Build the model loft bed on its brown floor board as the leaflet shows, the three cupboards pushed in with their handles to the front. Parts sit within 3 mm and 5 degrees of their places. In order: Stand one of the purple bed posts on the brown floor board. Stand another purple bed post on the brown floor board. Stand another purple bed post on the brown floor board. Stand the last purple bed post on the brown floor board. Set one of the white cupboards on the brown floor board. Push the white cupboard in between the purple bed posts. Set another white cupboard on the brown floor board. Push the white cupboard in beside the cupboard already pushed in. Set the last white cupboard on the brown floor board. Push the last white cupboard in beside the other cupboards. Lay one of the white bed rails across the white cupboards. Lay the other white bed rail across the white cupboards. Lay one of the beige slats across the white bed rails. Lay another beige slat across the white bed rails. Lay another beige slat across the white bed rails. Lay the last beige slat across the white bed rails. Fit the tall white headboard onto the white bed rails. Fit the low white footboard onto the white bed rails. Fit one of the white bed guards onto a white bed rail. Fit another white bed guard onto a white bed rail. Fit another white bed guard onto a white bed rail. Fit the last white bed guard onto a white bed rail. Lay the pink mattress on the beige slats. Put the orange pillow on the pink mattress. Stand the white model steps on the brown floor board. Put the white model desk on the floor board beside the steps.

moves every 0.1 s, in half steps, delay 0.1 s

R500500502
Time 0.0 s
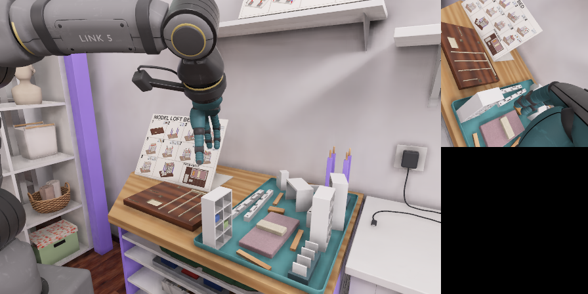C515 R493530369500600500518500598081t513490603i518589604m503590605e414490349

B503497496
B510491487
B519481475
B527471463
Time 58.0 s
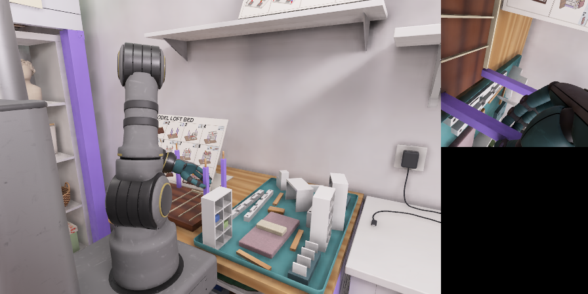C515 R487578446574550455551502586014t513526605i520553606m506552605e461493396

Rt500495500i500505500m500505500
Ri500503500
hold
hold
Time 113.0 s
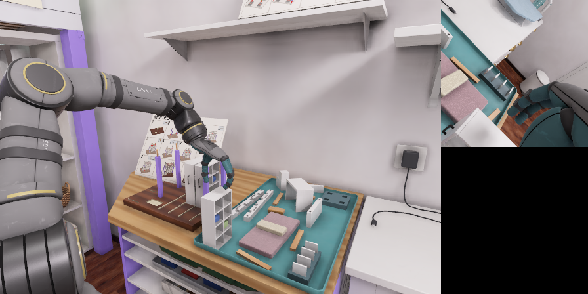C515 R497562412501600500582499443051t513507605i520571605m505571605e427503363

R502550500
R502536500
hold
hold
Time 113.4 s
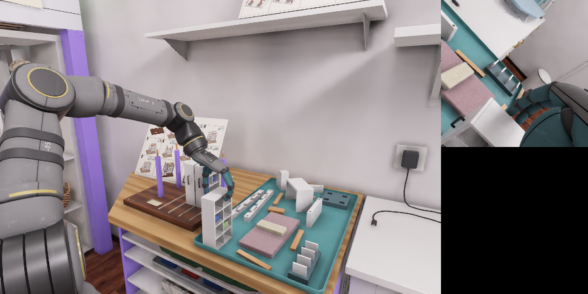C515 R497571412501600500582499443051t513507605i520571605m505571605e426505365

Rt500503500i500497500m500497500
Rt500505500i500495500m500495500
Rm500495500
Rt500504500i500495500m500495500
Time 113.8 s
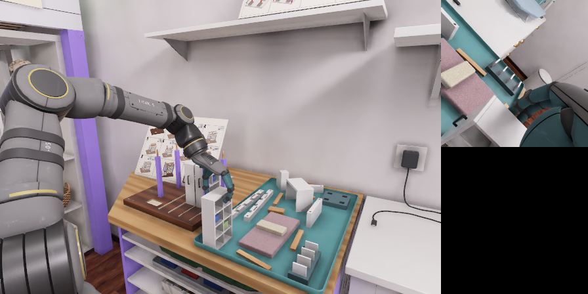C515 R497571412501600500582499443045t513510605i520567605m505568605e426505365

Rt500504500i500495500m500495500
Rt500504500i500495500m500495500
Rt500504500i500495500m500495500
Rt500504500i500495500m500495500
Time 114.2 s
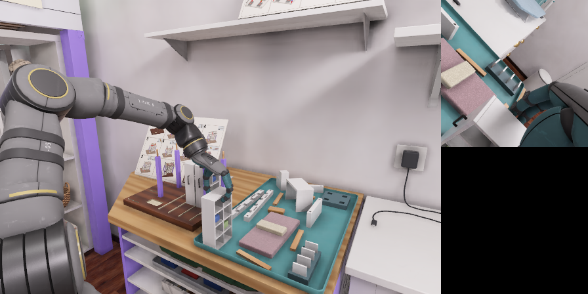C515 R497571412501600500582499443036t513514605i520562605m505562605e426505365

Rt500499500i500500499m500495500
Ri500501500m500495500
Rt500503500i500498500m500501500
Rm500501499
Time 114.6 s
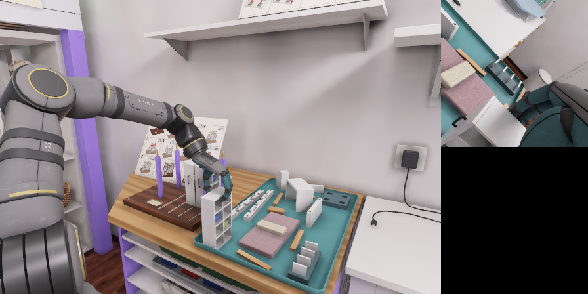C515 R497571412501600500582500443033t513513605i520561605m505557606e426505365

hold
hold
R502498498
R502496498
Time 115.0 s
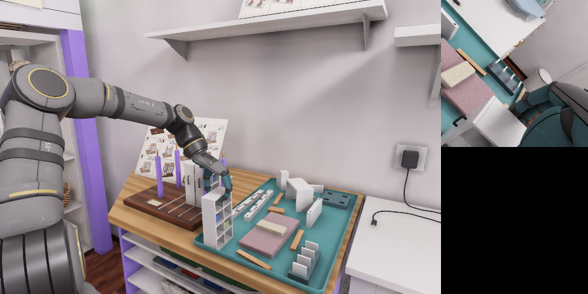C515 R497571412501600500582500443032t513515605i520560606m505559605e426505365

R502494500
R502492500
R502488500
R502482500
